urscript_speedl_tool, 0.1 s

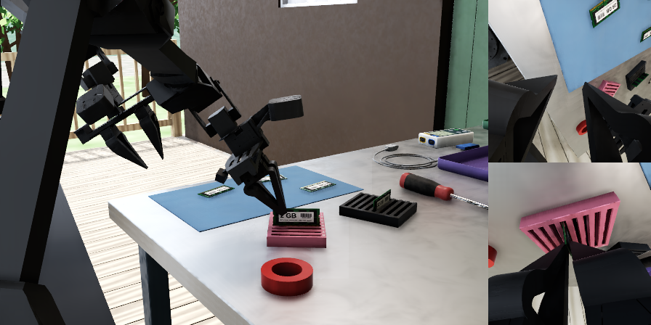R 50 269 728, 55 83 -6, 10 0 100, 3. L -159 214 823, 49 87 2, 87 -49 3, 30. Camera 313, -1 26 96, 100 2 0

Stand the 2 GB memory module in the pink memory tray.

speedl(in_tool([0.008, -0.001, 0.009, 0.00, 0.00, 0.00]), a=5) # right
rq_move(255) # right
speedl(in_tool([0.000, 0.000, 0.000, 0.00, 0.00, 0.00]), a=5) # left
rq_move(139) # left
